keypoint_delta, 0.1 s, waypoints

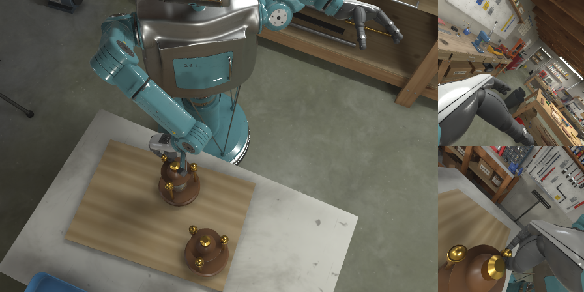R -157 1269 545, 0 100 0, -90 0 43, 9, tips 14 30 124, 15 63 125, 7 44 63. L 410 937 720, 37 15 -92, -89 -23 -40, 96, tips 15 12 123, 21 -106 124, 4 -106 125. Camera 1437, 0 91 42, 100 0 0

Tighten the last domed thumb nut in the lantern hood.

R500500499495500504503500499t500499500i501500500m500500501 L498500499504500500503500503
